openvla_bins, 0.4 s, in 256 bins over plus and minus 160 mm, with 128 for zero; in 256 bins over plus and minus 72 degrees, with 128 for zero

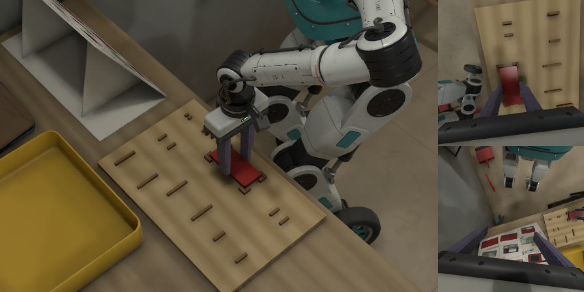R -155 -444 1548, 3 61 79, 24 76 -60, 128. L 34 31 1522, 0 64 77, -76 50 -42, 46. Camera 2041, -3 -61 -79

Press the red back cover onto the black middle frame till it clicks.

128 128 128 128 128 128 255 128 130 130 128 128 128 122
